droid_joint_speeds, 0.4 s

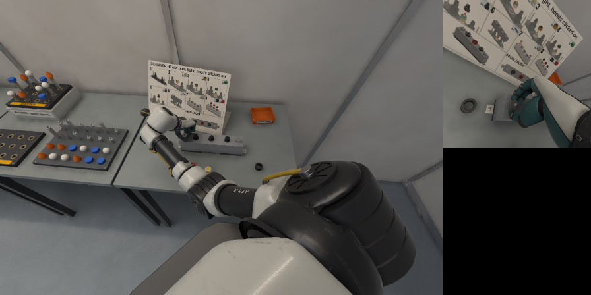R joints 32 -4 63 -39 -83 70, 569 -287 911, -1 0 -100, 38 -93 0, 17, tips 16 29 124, 24 62 125, 6 60 125, -10 40 59, -21 40 53. Torso joints 445. Base. Head -41 53. Camera 49 -52 1539, 45 -40 -80, -66 -75 0

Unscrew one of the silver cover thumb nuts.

[-0.34, 0.33, 0.72, 1.25, 0.47, -2.05, 0.98, 0.000, 0.010, -0.004, 0.000, -0.006, -0.003, 0.000, -0.007, -0.004, -0.001, 0.002, -0.002, -0.001, 0.003, -0.003, 0.000, 0.000, 0.000, 0.000, 0.00, 0.00]
